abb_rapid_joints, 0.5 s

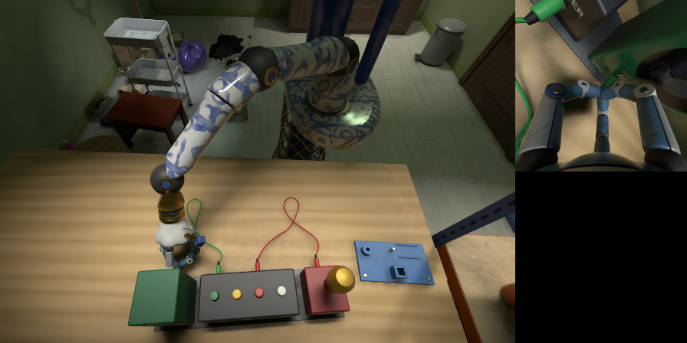R joints 52 67 8 55 35 37 -13, 622 -466 847, 61 -2 -79, 37 -88 30, 0, tips 0 -8 133, 4 3 131, -7 7 135. Torso joints 531. Base. Camera 757 -252 1516, -55 0 -84, 0 100 -1
MoveAbsJ [51.9,67.2,7.6,55.2,35.1,37.2,-13.3], vmax, fine, tool0;
g_MoveTo 0.0;
Set_thumb [0.0,-7.8,133.5];
Set_index [4.5,3.4,130.5];
Set_middle [-6.9,7.4,135.0];
Set_torso [530.5];
Set_base [0.0,0.0,0.0];

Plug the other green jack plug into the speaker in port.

MoveAbsJ [51.8,67.3,7.5,54.8,34.9,37.5,-13.0], vmax, fine, tool0;
Set_thumb [0.0,-14.7,130.6];
Set_index [11.5,6.5,128.6];
Set_middle [-10.9,6.5,128.1];
Set_base [-0.2,0.0,0.0];
